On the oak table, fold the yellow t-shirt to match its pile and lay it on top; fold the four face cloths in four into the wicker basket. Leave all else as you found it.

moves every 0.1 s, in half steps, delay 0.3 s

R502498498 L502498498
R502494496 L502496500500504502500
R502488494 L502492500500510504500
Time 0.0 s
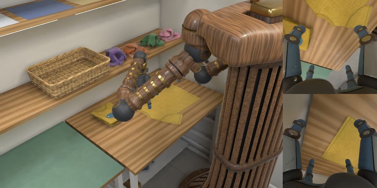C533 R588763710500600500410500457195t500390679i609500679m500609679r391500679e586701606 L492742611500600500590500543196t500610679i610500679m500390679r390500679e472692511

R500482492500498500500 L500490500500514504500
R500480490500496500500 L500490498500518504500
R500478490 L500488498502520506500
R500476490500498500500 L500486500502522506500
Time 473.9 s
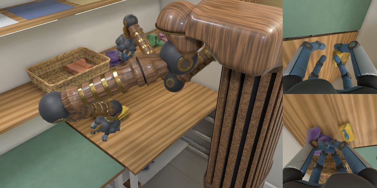C533 R467685642479592534452520415000t500488677i511496680m498508679r491497680e538681555 L439751544471586543404474486043t500531679i531500679m500469679r468500679e423632437

R522478484502510512500e508508482 L534478518518496484500t500500501i500500501m500500501r500500501
R524480484502512512500 L536478520518496484500t500498499i496500499m500504499r504500499
R524480482500512510500 L538478522520496484500t500492497i489500495m500511495r511500495
R526480482500512510500 L540478522520496484500t500502502i506500503m500494503r495500503
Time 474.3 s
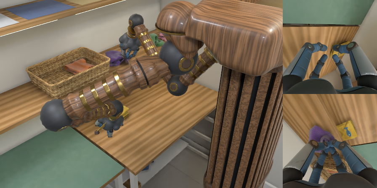C533 R470681639473589538444518419000t500488677i511496680m498508679r491497680e542685552 L446747549478582552403486481028t500525677i523500676m500478676r477500676e426636430

R526482484500514510500 L540478522522496484500
R526486484498514508500 L542478522522496482500
R524486484496514508500 L542476522522496482500t500503501i505500502
R524490484496516506500 L542476524522496482500
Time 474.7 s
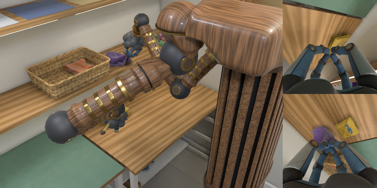C533 R475676635469586541436513424000t500488677i511496680m498508679r491497680e545687548 L454742554486577563403501477013t500518675i514500673m500486673r486500673e431642422

R524494484494516506500 L542478524522496482500r499500500
R524496484494516506500 L542478524522496482500
R524498486494516506500e502500484 L542476522522496482500
R524502486492516508500 L542476522522496482500
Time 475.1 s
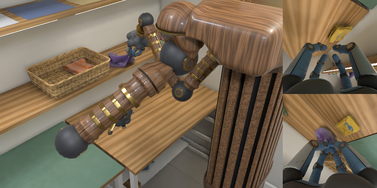C533 R480674632469585543427508432000t500488677i511496680m499508679r491498680e547689545 L463737559493567574405518475033t500526679i526500679m500473679r474500679e439651415

R522504484490516508500t500527480 L540478522520496484500
R522506486490516506500 L540480522520496484500
R520506488490514506500 L540480522520496484500
R520508490488514506500 L538480522520496484500
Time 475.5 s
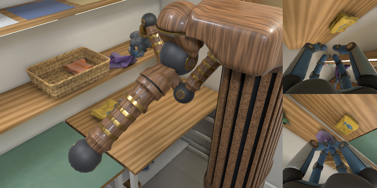C533 R484673628469585543419500441000t500488677i511496680m499508679r491498680e549690542 L472732565499554584409535476034t500526679i526500679m500473679r474500679e450662409

R520510488488514504500 L536480520518496484500
R518510488488514504500 L534482520518496486500
R518508490488514504500 L534482518516496486500
R518508492488512504500e488492480 L532482518516496488500
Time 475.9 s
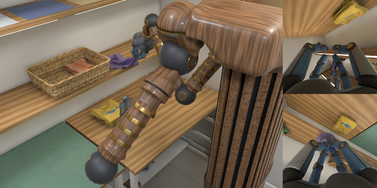C533 R488675625470587539413491451000t500488677i511496680m499508679r491498680e550691541 L480727570502541591415549480034t500526679i526500679m500473679r474500679e463673406

R518508492490512504500e482486468 L530484516514498488500
R514508490490512504500e480484468 L526486514514498490500
R512508492490510502500e478484472 L526488512512498490500
R514506494490508502500e478482476 L524488514510498490500
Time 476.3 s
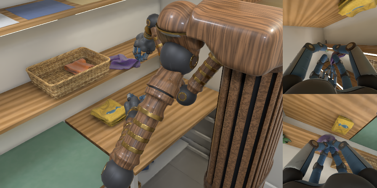C533 R492678623470589534409485462000t500488677i511496680m499508679r491498680e550691538 L487723574503529596422560484034t500526679i526500679m500473679r474500679e475681405

R512504494490508502500e482484480 L520490512510498492500
R508504498e488490488 L512494506
hold
R504498500 L504498500
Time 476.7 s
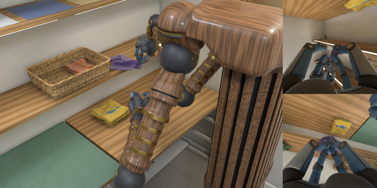C533 R494680621470591530407479470000t500488677i511496680m499508679r491498680e546688532 L492719577504520598427568489034t500526679i526500679m500473679r474500679e484687406

hold
hold
hold
B496500500
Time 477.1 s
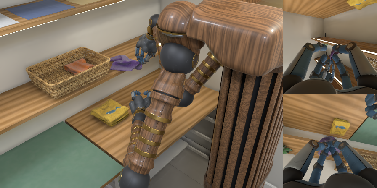C533 R495680620471591528406478472000t500488677i511496680m499508679r491498680e545686530 L493719578503517598429569490034t500526679i526500679m500473679r474500679e487689406

B484500499
B468500499
B455500499
B450500499
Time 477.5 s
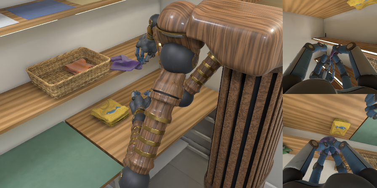C533 R495681620471592528406479473000t500488677i511496680m499508679r491498680e545686530 L494719578503517598429569490034t500526679i526500679m500473679r474500679e488689406

B453500499
B463500499
B479500499
hold
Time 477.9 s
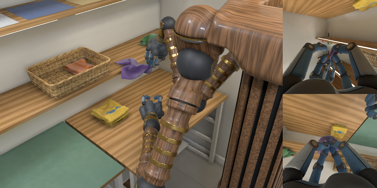C533 R511679605471591529406478473000t500488677i511496680m499508679r491498680e558687518 L510718563504517598428569491034t500526679i526500679m500473679r474500679e500688394

hold
hold
hold
hold
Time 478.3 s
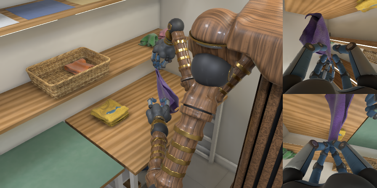C533 R517680601471591529406478473000t500488677i511496680m499508679r491498680e566686510 L515719558504517598428569491034t500526679i526500679m500473679r474500679e507689387

hold
hold
hold
hold
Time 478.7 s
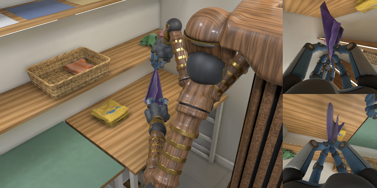C533 R516680601471591528406479473000t500488677i511496680m499508679r491498680e565686511 L514719559504517598429569491034t500526679i526500679m500473679r474500679e507688387

hold
hold
hold
hold
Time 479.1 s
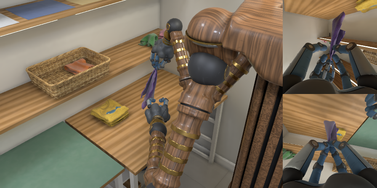C533 R516680602471591528406479473000t500488677i511496680m499508679r491498680e565686511 L514719559504517598429569491034t500526679i526500679m500473679r474500679e507689387

hold
hold
hold
hold
